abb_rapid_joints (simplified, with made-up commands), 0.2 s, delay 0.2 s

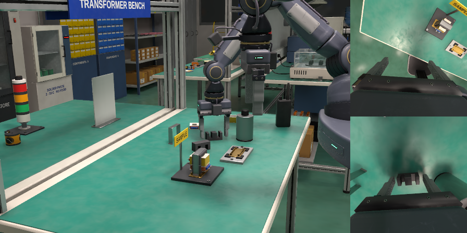R joints -8 49 -17 95 -12 37 85, 500 -221 22, 0 0 -100, -98 -21 0, 77. L joints -1 16 0 99 -22 68 10, 438 264 238, 0 0 -100, 0 -100 0, 110. Torso joints 475. Base. Camera 569 1132 429, 5 -97 -24, -100 -4 -2
T_ROB_R: MoveAbsJ [-7.9,48.7,-16.6,95.0,-12.4,37.1,84.6], v10, fine, tool0;
T_ROB_R: g_MoveTo 77.0;
T_ROB_L: MoveAbsJ [-0.9,15.6,0.0,98.5,-21.7,67.8,9.5], v10, fine, tool0;
T_ROB_L: g_MoveTo 110.0;
Set_torso [474.6];
Set_base [0.0,0.0,0.0];

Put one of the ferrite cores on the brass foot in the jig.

T_ROB_R: MoveAbsJ [-8.0,48.6,-16.6,95.0,-12.4,37.2,84.6], v10, fine, tool0;
T_ROB_R: g_MoveTo 50.0;
Set_base [-0.1,-0.1,0.0];
